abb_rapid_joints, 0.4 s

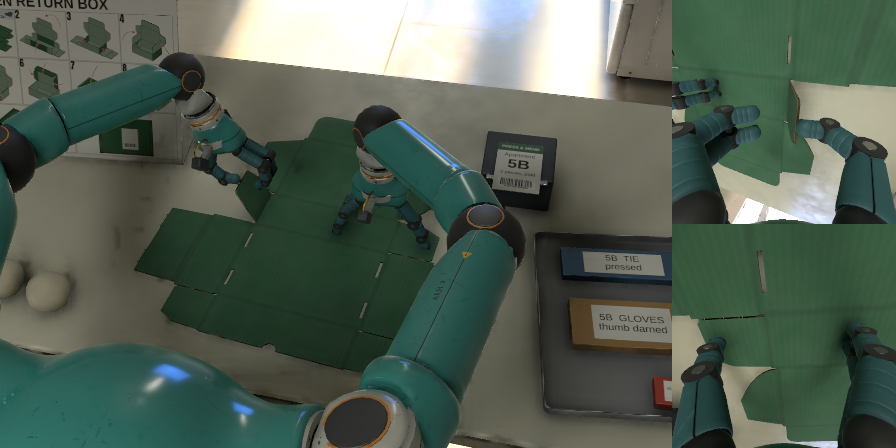R joints 105 40 -79 61 89 -80 -41, 632 -117 16, 1 0 -100, 8 100 0, 126, tips 0 -75 146, 12 75 146, -12 75 146. L joints 107 48 -79 61 108 -71 -62, 647 118 69, 1 -32 -95, 9 94 -32, 35, tips 0 21 126, 12 -31 130, -12 -31 130. Torso joints 378. Base. Camera -245 -333 1061, 63 21 -75, 25 -97 -6
T_ROB_R: MoveAbsJ [105.0,39.7,-79.2,61.5,88.5,-79.7,-40.8], vmax, fine, tool0;
T_ROB_R: g_MoveTo 126.1;
T_ROB_R: Set_thumb [0.0,-75.3,145.5];
T_ROB_R: Set_index [11.5,75.3,146.0];
T_ROB_R: Set_middle [-11.5,74.8,146.2];
T_ROB_L: MoveAbsJ [107.0,48.5,-79.2,61.4,108.5,-71.4,-62.1], vmax, fine, tool0;
T_ROB_L: g_MoveTo 34.8;
T_ROB_L: Set_thumb [0.0,20.8,125.7];
T_ROB_L: Set_index [11.5,-31.2,130.4];
T_ROB_L: Set_middle [-11.5,-31.2,130.4];
Set_torso [378.5];
Set_base [0.0,0.0,0.0];

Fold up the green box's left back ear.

T_ROB_R: MoveAbsJ [104.4,38.1,-79.8,59.6,88.2,-79.2,-41.1], vmax, fine, tool0;
T_ROB_R: g_MoveTo 118.2;
T_ROB_R: Set_thumb [0.0,-61.9,150.1];
T_ROB_R: Set_index [11.5,69.1,147.9];
T_ROB_R: Set_middle [-11.5,71.7,147.3];
T_ROB_L: MoveAbsJ [106.6,47.8,-79.2,60.6,108.6,-71.2,-62.7], vmax, fine, tool0;
T_ROB_L: g_MoveTo 49.0;
T_ROB_L: Set_thumb [0.0,34.3,131.5];
T_ROB_L: Set_index [11.5,-31.4,130.4];
T_ROB_L: Set_middle [-11.5,-31.4,130.4];
Set_torso [377.5];
